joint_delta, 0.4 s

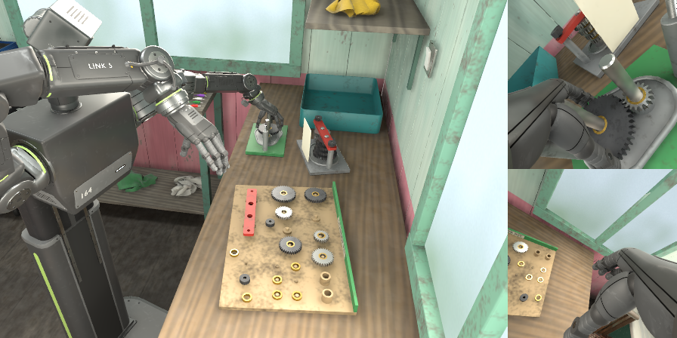R joints 152 18 -113 109 109 -69 83, 425 8 416, 0 0 -100, 100 0 0, 81, tips 13 -10 103, 18 89 104, 3 90 105, -11 90 102, -24 88 86. L joints 125 113 -129 47 115 -51 -55, 207 784 50, 0 0 -100, -94 -34 0, 81, tips 13 9 104, 20 -85 106, 5 -85 106, -8 -36 47, -18 -35 43. Torso joints 753. Base. Camera 836 -567 883, -38 73 -57, 89 46 0

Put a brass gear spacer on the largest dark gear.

L365511684580445448584500t500501500i500496498m500497500r500501504l501502503 B500500500
